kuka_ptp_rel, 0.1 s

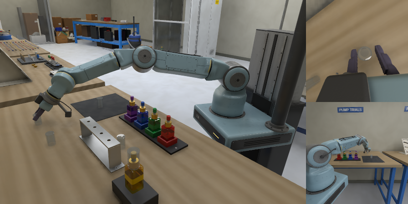R joints 12 75 29 38 -40 35 -8, 901 -44 41, 66 6 -75, 9 -100 0, 40. Torso joints 518. Base. Camera 637 818 448, -23 -89 -40, -97 24 2

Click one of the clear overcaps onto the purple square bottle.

PTP_REL {A1 0.04, A2 -0.10, A3 -0.03, A4 0.20, A5 0.01, A6 -0.12, A7 0.10}
